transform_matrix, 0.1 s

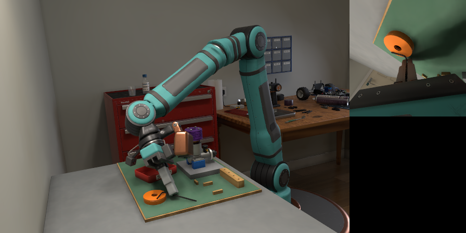R 621 384 31, -19 61 -77, -51 -73 -46, 2. Camera 803 1072 372, -28 -94 -20, -95 30 -8
matrix: 0.842 -0.507 -0.185 0.621 -0.306 -0.730 0.611 0.384 -0.445 -0.458 -0.770 0.031; gripper: 0.002

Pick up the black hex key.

matrix: 0.850 -0.495 -0.181 0.618 -0.303 -0.740 0.601 0.385 -0.431 -0.456 -0.779 0.051; gripper: 0.000
